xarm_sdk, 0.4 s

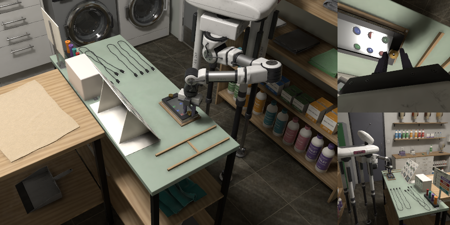R 537 17 55, 0 0 -100, -10 100 0, 32. Base. Camera 1764 594 1287, -64 -36 -68, -51 86 2
arm.set_servo_cartesian([537.2, 16.7, 55.4, 180.0, -0.3, -174.4])
arm.set_gripper_position(249)
base.move(0.0, 0.0, 0.0)

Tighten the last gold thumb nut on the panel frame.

arm.set_servo_cartesian([537.0, 17.0, 55.2, 179.9, -0.3, -118.1])
base.move(-0.1, -0.2, 0.0)
